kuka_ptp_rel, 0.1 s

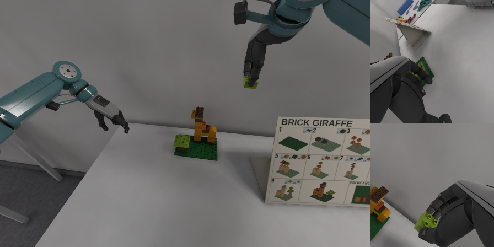R joints 111 34 -70 100 70 -103 68, 536 -153 379, 0 0 -100, 99 -13 0, 25, tips 13 25 124, 20 65 125, 3 65 126. L joints 81 44 -63 65 109 -91 -78, 543 275 164, 0 0 -100, 14 99 0, 44, tips 15 -7 120, 15 -88 121, 6 -43 74. Torso joints 286. Base. Head 2 42. Camera 160 3 548, 74 3 -67, 4 -100 0

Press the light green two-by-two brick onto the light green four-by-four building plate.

R: PTP_REL {A1 -1.00, A2 -3.27, A3 -1.03, A4 -1.68, A5 -1.75, A6 0.68, A7 1.57}
R: GRIP(10.6)
L: PTP_REL {A1 -0.03, A2 0.10, A3 0.02, A4 0.17, A5 0.02, A6 0.03, A7 0.06}
L: GRIP(43.4)
